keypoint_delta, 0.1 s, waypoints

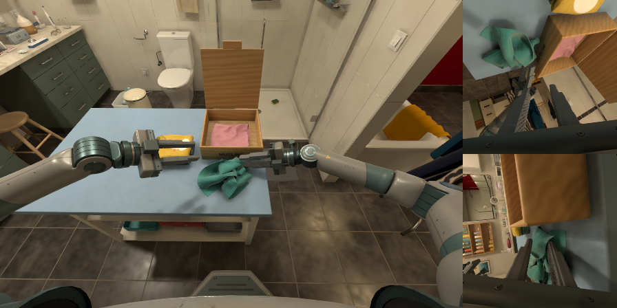R 52 593 454, -92 35 17, 29 92 -26, 31. L -127 443 381, 76 47 45, -35 -30 89, 40. Base. Head 0 50. Camera 639, 0 77 64, 100 0 0

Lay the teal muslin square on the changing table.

R498504501501505499498495501 L499500501 B500500500 E499500
